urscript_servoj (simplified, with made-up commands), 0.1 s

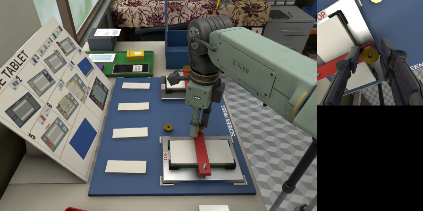R joints -41 108 81 124 70 87 -42, 578 -160 900, 0 0 -100, -67 -75 0, 34. Torso joints 618. Camera 792 234 1333, -20 -74 -64, -96 27 -1
servoj([-0.7071, 1.8840, 1.4200, 2.1595, 1.2300, 1.5174, -0.7388])
rq_move(182)
set_torso([0.618])

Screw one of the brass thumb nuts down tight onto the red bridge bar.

servoj([-0.7146, 1.8989, 1.4251, 2.1592, 1.2208, 1.5065, -1.2874])
